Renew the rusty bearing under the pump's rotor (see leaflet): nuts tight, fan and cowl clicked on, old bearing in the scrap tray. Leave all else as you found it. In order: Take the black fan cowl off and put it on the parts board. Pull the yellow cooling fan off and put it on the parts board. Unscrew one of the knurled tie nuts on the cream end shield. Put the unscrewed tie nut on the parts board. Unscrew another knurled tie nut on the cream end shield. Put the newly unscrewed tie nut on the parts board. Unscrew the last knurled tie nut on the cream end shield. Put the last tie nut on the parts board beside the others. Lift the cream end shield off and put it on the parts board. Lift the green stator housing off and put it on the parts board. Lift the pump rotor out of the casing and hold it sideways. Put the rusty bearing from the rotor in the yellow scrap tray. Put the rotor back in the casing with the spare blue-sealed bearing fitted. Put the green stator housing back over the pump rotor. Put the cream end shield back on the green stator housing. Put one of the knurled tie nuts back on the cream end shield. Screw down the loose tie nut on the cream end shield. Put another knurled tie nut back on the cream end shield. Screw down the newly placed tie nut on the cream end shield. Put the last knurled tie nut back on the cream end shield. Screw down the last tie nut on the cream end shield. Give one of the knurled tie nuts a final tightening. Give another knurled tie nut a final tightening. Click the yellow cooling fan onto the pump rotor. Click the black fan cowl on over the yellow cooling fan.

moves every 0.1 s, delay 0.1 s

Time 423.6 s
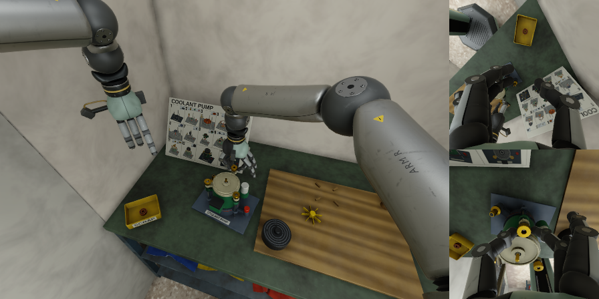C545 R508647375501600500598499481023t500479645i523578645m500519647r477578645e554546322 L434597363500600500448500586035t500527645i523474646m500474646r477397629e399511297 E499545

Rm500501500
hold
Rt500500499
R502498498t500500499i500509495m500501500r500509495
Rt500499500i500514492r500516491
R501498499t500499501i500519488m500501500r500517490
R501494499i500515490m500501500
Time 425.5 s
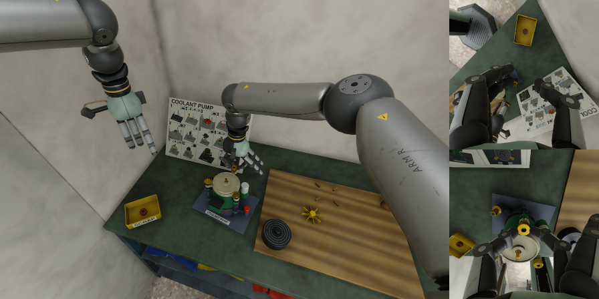C545 R508645375500600500597500477020t500480645i523602630m500518646r477603629e555545322 L434597363500600500448500586035t500527645i523474646m500474646r477397629e399511297 E499545

R502502498499550499500t500507498i500497503m500489497r500494505
R502501498499554500500i500494505m500488496
R502501498500553500500t500508497i500493506m500487495r500494505e498508500
R502501498500553499500t500509497i500493505m500486495r500494505e495501500 Le503501503
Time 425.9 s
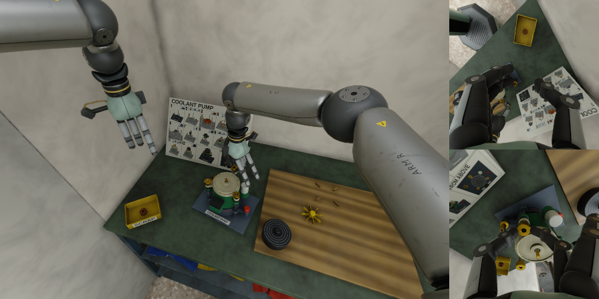C545 R508646375499600500558500418019t500481645i523598633m500517647r477598633e556551323 L434598363500600500448500586035t500527645i523474646m500474646r477397629e400511297 E499545

R502501498499554499500t500510497i500494505m500485495r500494505e494502501
R502501498499553499500i500494504r500493505e495504501
R502500498499553500500i500493504m500485495r500496503e497502500
R502500497500552500500e496503500
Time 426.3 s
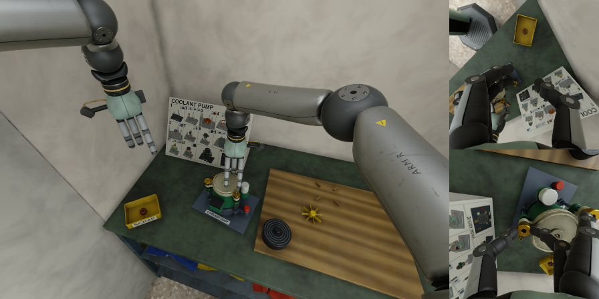C545 R508645375500600500481500402018t500481645i523591638m500517646r477591639e555550323 L434597363501600500448500586035t500527645i523474646m500474646r477397629e400510297 E499545

R502501498499552499500i500494503r500498501e495504500 Le502499503
R502501498499553499500i500493504e493503500
R501501497499553499500e495503501
R501500497499553500500i500494503r500497502e497502500
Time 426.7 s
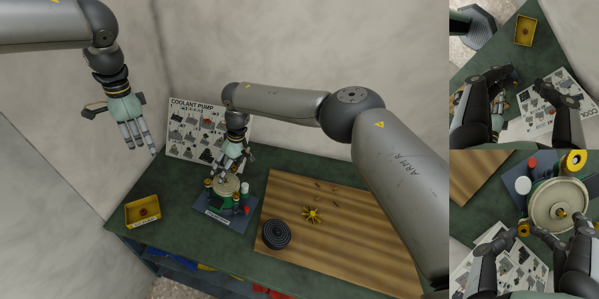C545 R508645375500600500417500444018t500481645i523583643m500517647r477588640e555550323 L434597363500600500448500586035t500527645i523474646m500474646r477397629e399510297 E499545

R501501497500552500500r500496502e498502501
R502501497500552500500e496503500
R501501497499553500500e495504500 Le503502503
R501501498499553500500i500499500m500485494r500497501e495501500
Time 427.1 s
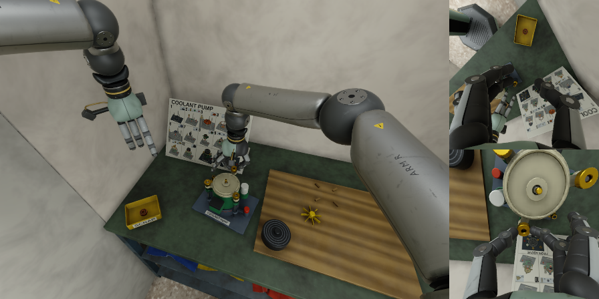C545 R508647375500600500402500520018t500481645i523579645m500517647r477584642e555553322 L434599363500600500448500586035t500527645i523474646m500474646r477397629e399512297 E499545

R501500498499552499500r500496502e494502501
R501500498500553499500e495503500
R501501498500553500500r500496502e498503500
R501501498500552500500
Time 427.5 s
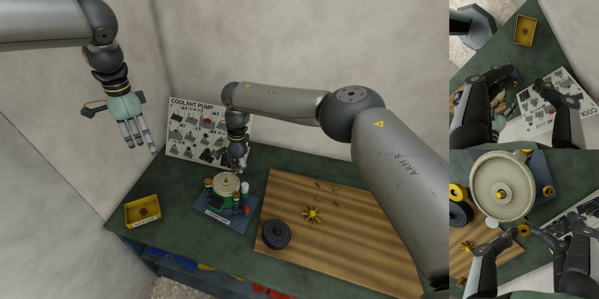C545 R508646376500600500446500584018t500481645i523578645m500517646r477581644e555551323 L434597363500600500448500586035t500527645i523474646m500474646r477397629e400511297 E499545

R501500498500553500500e498504500
R501500498499552500500
R501496498500537500500
R501490498500516500500
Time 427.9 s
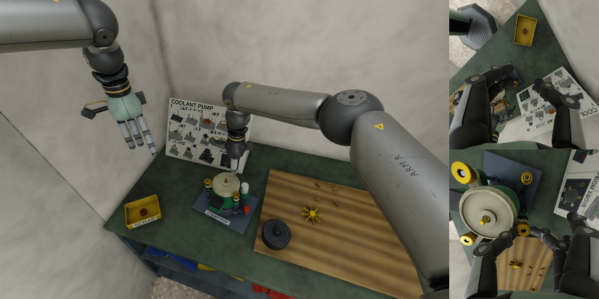C545 R508646376500600499518501598018t500481645i523578645m500517646r477578645e555552323 L434598363500600500448500586035t500527645i523474646m500474646r477397629e399511297 E499545

R501489499
R501493498t500505498i500501500m500492497
Rt500494502i500520488m500510504r500524484
Ri500525484
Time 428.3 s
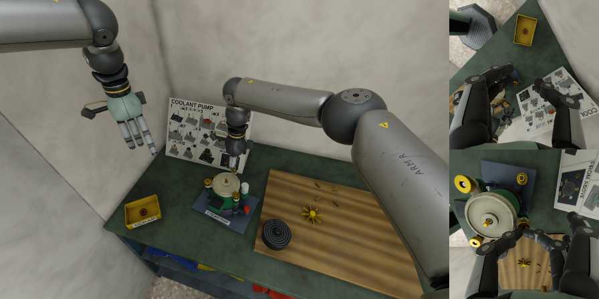C545 R508643375500600500525500597000t500489643i523579645m500505642r477579645e556552323 L434598362500600500448500586035t500527645i523474646m500474646r477397629e399511297 E499545

Rt500494502
Ri500510492
hold
R501499498500490500500i500501499
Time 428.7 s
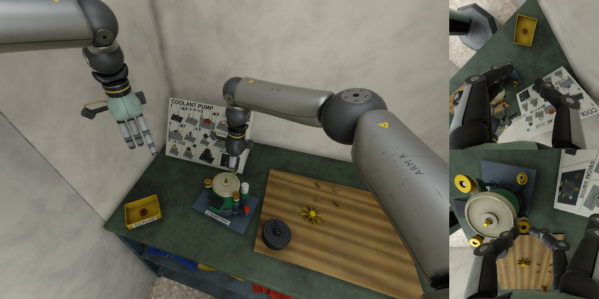C545 R508643375500600500525500597015t500483645i523602630m500516646r477602630e556552323 L434598363500600500448500586035t500527645i523474646m500474646r477397629e399511297 E499545

R500500498501468500500
R499500498501451501500
R500500498500445501500e493489500
R501500498500445501500
